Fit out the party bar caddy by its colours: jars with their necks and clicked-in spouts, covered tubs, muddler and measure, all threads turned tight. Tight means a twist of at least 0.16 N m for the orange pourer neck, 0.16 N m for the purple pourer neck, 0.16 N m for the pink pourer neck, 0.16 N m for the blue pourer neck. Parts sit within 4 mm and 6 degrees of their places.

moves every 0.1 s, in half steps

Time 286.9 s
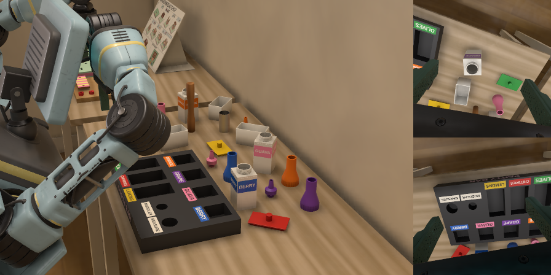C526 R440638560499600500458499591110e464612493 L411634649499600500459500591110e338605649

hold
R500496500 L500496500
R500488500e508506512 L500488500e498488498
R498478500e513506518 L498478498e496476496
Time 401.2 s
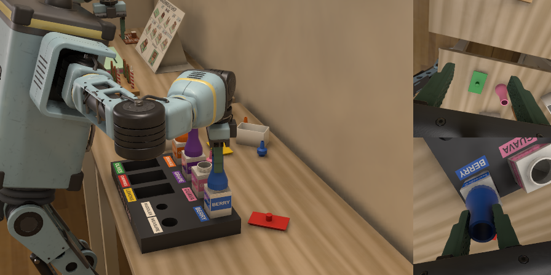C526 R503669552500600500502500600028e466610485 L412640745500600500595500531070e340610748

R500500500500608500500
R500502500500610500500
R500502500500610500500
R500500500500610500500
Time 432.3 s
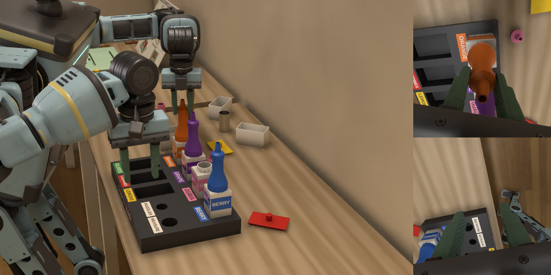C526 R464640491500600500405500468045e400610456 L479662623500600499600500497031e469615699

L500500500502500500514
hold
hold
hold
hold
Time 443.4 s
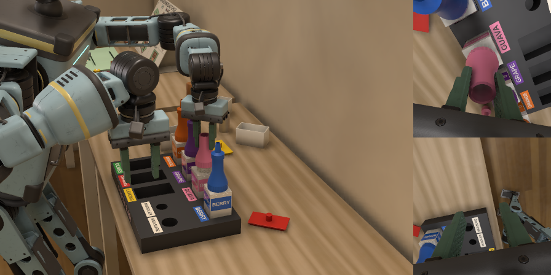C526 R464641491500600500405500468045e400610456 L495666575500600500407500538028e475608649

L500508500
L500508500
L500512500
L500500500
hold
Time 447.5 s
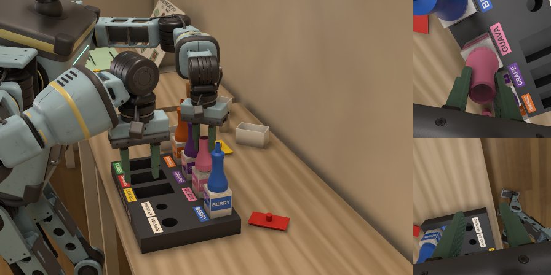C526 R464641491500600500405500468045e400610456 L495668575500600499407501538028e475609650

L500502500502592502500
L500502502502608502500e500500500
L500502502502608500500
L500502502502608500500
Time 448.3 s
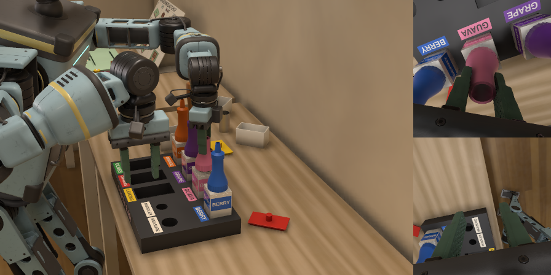C526 R464641491500600500405500468045e400610456 L495668575500600499537501593028e475611650

L500502500502610500500
L500502500502608500500
L500502500502610500500e500500498
L500502502502610500500
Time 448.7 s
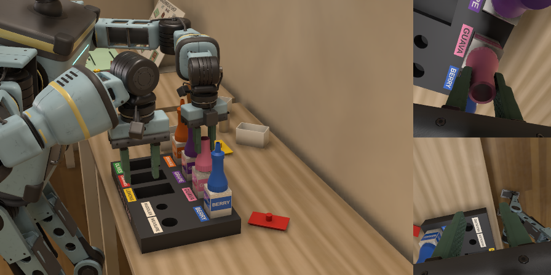C526 R464641491500600500405500468045e400610456 L495668575500600499594500535028e475611650

L500502502502608500500
L500502502502610500500e500500500
L500502500502610500500
L500502500502610500500
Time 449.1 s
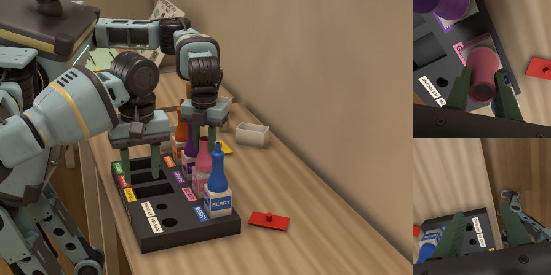C526 R464641491500600500405500468045e400610456 L495668575500600499594500465028e475611650

L500502500502610500500e498500502
L500504502500610500500
L500504502500610500500
L500504500502608500500e500500498
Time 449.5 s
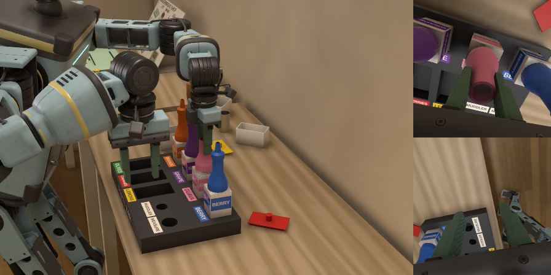C526 R464641491500600500405500468045e400610456 L495668575500600499528499404028e475612650

L500504500502610500500
L500504500500610500500
L500504500500610500500e500500500
L500504500500610500500
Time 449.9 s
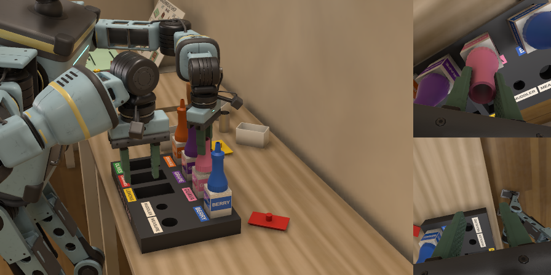C526 R464641491500600500405500468045e400610456 L495668575500600499449499414028e475612650

L500504500500602500510
L500504500500564500508
L500502500
L500498500500504500500
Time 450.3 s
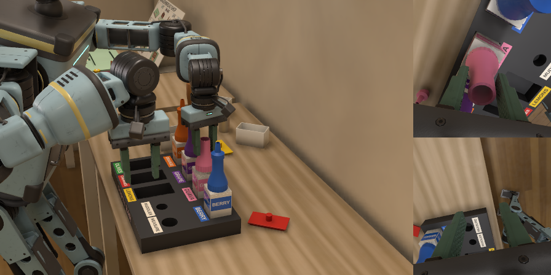C526 R465641491500600500405500468045e400610456 L495669575500600500414500448036e475613650

L500498500500492500500
L500500500500454500500e500494500
L500500500500414498500
L500500500500396498500
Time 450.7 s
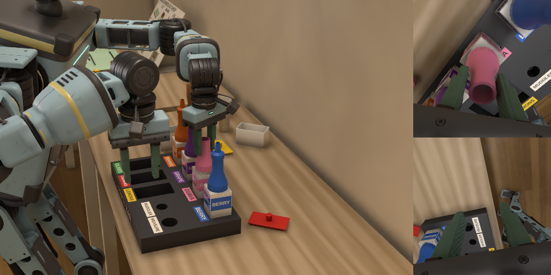C526 R464641491500600500405500468045e400610456 L495669575500600500436500423036e475612650

L500500500500392500500e500498500
L500500500498390500500
L500500498498390500500
L500500500500392500500e498496498
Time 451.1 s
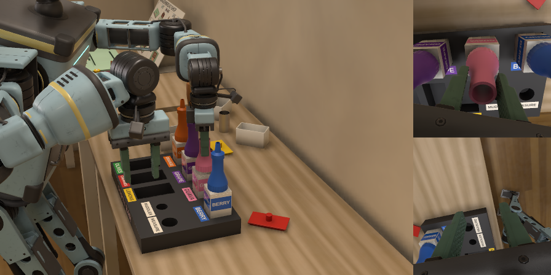C526 R464641491500600500405500468045e400611456 L495669575500600499512499401036e475612650

L500500500500392500500
L500500500500392500500
L498504500500392500500e500500500
L500500500500392500500
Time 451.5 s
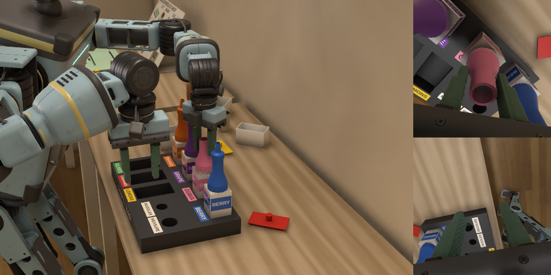C526 R465641491500600500405500468045e400610456 L495669575500600500581500441036e475612650

L500498500500392500500
L500500500500390500500e500496500
L500500500500390500500
L500500500498392498500
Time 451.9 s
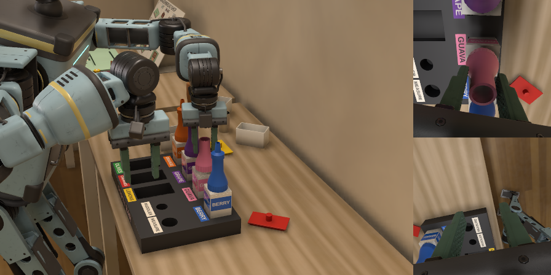C526 R464641491500600500405500468045e400610456 L495669575500600500598500519036e475611650

L500500500498392498500e500498502
L500500500500392500500
L500500500500392500500
L500502500500392500500e500498500
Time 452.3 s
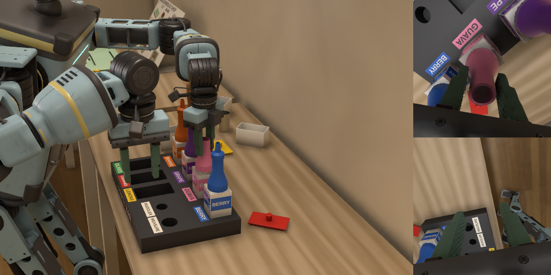C526 R464641491500600500405500468045e400610456 L495669575500600500554500584036e475612650

L500500500498398500500
L500500500498436500500
L500500500500478500500
hold
